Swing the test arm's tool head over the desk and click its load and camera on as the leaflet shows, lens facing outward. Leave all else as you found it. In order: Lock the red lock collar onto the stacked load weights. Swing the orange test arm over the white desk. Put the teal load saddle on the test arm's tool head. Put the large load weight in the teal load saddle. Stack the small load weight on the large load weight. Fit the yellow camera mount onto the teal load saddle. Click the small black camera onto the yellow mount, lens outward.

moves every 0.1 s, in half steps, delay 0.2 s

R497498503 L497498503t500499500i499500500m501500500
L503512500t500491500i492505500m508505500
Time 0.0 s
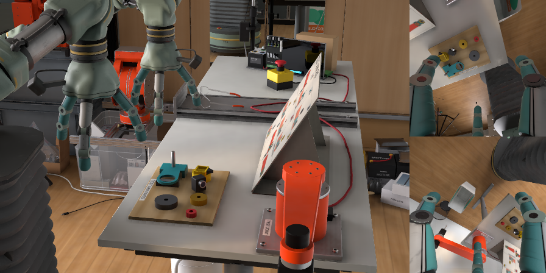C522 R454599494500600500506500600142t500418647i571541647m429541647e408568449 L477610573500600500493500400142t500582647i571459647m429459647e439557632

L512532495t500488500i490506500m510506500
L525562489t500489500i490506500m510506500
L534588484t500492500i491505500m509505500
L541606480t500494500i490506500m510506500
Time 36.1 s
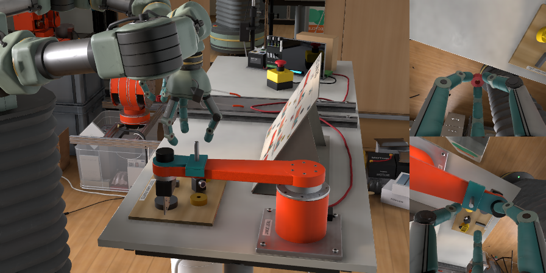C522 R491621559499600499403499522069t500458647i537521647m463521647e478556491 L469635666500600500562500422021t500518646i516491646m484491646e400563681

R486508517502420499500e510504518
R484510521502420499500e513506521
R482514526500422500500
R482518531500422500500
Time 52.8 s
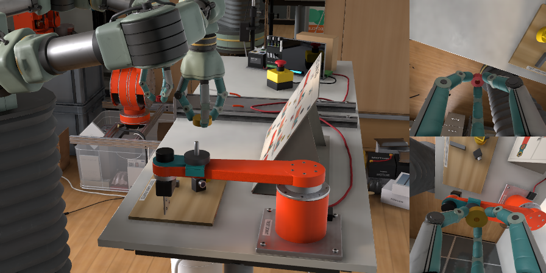C522 R499612561500600499589499455036t500473646i521512646m476514647e479553496 L469635666500600500562500422021t500518646i516491646m484491647e400563681

R486534483497520500500
R493524495
hold
hold
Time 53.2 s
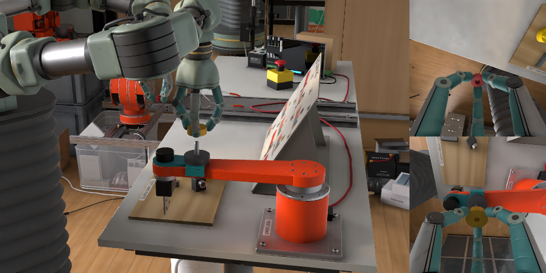C522 R497616555499600497579499439036t500473646i521512646m476514647e476556489 L469635666500600500562500422021t500518646i516491646m484491647e400563681

hold
hold
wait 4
R494502500498500501500
R496508498
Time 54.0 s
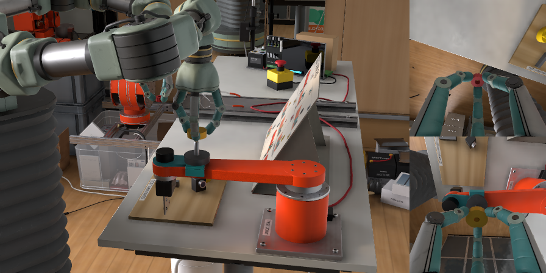C522 R497617555499600497579499439036t500473646i521512646m476514647e476556489 L469635666500600500562500422021t500518646i516491646m484491647e400563681

R496512498
R497514500
R497514500
R497512500
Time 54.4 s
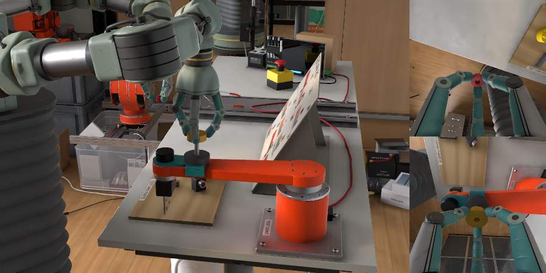C522 R496619555498600496579499439036t500473646i521512646m476514647e477557489 L469635666500600500562500422021t500518646i516491646m484491647e400563681

hold
R496500501
hold
hold
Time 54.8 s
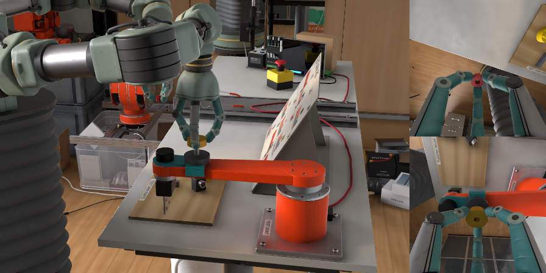C522 R496622555498600496579499439036t500473646i521512646m476514647e477558489 L469635666500600500562500422021t500518646i516491646m484491647e400563681

R497496500
R497498500
R497512500
R497526500i488493495m514489493
R497528500
R497522500t500509497i491494496m511492495
